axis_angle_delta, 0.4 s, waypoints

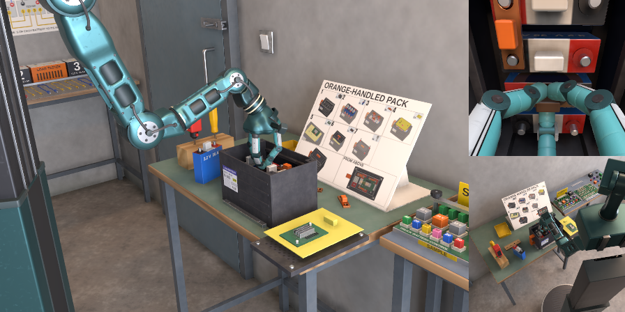R 493 150 123, 0 1 -100, -100 6 0, 9, tips 0 -7 153, 7 4 151, -20 11 153. Base. Camera 290 -1121 630, 9 93 -35, 99 -12 -7

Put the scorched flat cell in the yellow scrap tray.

position: 0.0 0.0 1.1; gripper: 1.6; thumb: 0.0 2.2 -1.5; index: -2.7 -1.6 -2.1; middle: 2.9 -1.7 -1.9
base: 0.0 0.0 0.0
